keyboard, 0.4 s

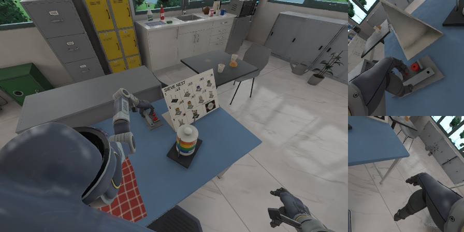R 391 608 65, 0 100 0, 50 0 87, 96, tips 15 -12 123, 21 102 125, 4 107 125, -12 107 122, -28 105 102. L -186 656 597, 0 100 -1, -83 0 -55, 36, tips 15 -23 124, 23 -73 125, 6 -73 125, -10 -40 66, -21 -39 60. Base. Head 30 48. Camera 1511, 0 75 67, 100 0 0

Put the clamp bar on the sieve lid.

L> d1 f2 z2 thumb 0 2 0
